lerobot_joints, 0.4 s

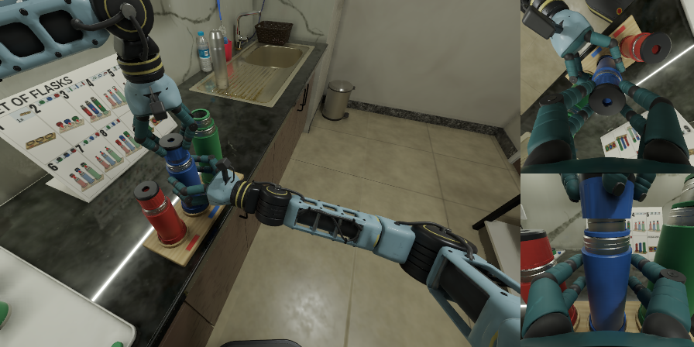R joints 48 24 -75 104 -5 -9 147, 475 165 996, 42 91 0, 91 -42 0, 59, tips 19 -38 131, 19 38 131, -19 38 131, -19 -39 131. L joints 119 40 -100 93 -67 98 168, 477 170 1093, 0 0 -100, -43 90 0, 29, tips 19 23 130, 19 -23 131, -19 -25 131, -19 24 131. Torso joints 668. Base. Camera 133 -1 1368, 68 -2 -74, -3 -100 0
{"right_j1.pos": 48.3, "right_j2.pos": 23.7, "right_j3.pos": -74.6, "right_j4.pos": 103.8, "right_j5.pos": -4.6, "right_j6.pos": -9.4, "right_j7.pos": 146.7, "right_grip.pos": 53, "right_thumb_x.pos": 18.6, "right_thumb_y.pos": -37.8, "right_thumb_z.pos": 131.0, "right_index_x.pos": 18.6, "right_index_y.pos": 37.5, "right_index_z.pos": 130.8, "right_middle_x.pos": -18.6, "right_middle_y.pos": 37.6, "right_middle_z.pos": 131.0, "right_ring_x.pos": -18.6, "right_ring_y.pos": -38.6, "right_ring_z.pos": 131.3, "left_j1.pos": 119.4, "left_j2.pos": 40.0, "left_j3.pos": -100.5, "left_j4.pos": 93.0, "left_j5.pos": -67.2, "left_j6.pos": 97.6, "left_j7.pos": 167.7, "left_grip.pos": 26, "left_thumb_x.pos": 19.2, "left_thumb_y.pos": 22.7, "left_thumb_z.pos": 130.0, "left_index_x.pos": 18.6, "left_index_y.pos": -23.0, "left_index_z.pos": 130.7, "left_middle_x.pos": -18.6, "left_middle_y.pos": -24.9, "left_middle_z.pos": 130.6, "left_ring_x.pos": -18.6, "left_ring_y.pos": 24.3, "left_ring_z.pos": 130.9, "t1.pos": 668.2, "forward.pos": 0.0, "left.pos": 0.0, "turn_left.pos": 0.0}

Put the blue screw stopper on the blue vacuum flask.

{"right_j1.pos": 48.4, "right_j2.pos": 23.6, "right_j3.pos": -74.6, "right_j4.pos": 103.7, "right_j5.pos": -4.5, "right_j6.pos": -9.3, "right_j7.pos": 146.7, "right_grip.pos": 37, "right_thumb_x.pos": 18.6, "right_thumb_y.pos": -18.6, "right_thumb_z.pos": 128.1, "right_index_x.pos": 18.6, "right_index_y.pos": 9.8, "right_index_z.pos": 124.8, "right_middle_x.pos": -18.6, "right_middle_y.pos": 9.6, "right_middle_z.pos": 125.0, "right_ring_x.pos": -18.6, "right_ring_y.pos": -11.0, "right_ring_z.pos": 125.3, "left_j1.pos": 116.0, "left_j2.pos": 40.8, "left_j3.pos": -96.7, "left_j4.pos": 93.7, "left_j5.pos": -69.8, "left_j6.pos": 98.7, "left_j7.pos": 132.3, "left_grip.pos": 13, "left_thumb_x.pos": 18.6, "left_thumb_y.pos": 9.8, "left_thumb_z.pos": 125.9, "left_index_x.pos": 18.6, "left_index_y.pos": -1.8, "left_index_z.pos": 122.3, "left_middle_x.pos": -18.6, "left_middle_y.pos": -2.5, "left_middle_z.pos": 123.1, "left_ring_x.pos": -18.6, "left_ring_y.pos": 2.2, "left_ring_z.pos": 122.4, "t1.pos": 668.2, "forward.pos": 0.0, "left.pos": 0.0, "turn_left.pos": 0.0}
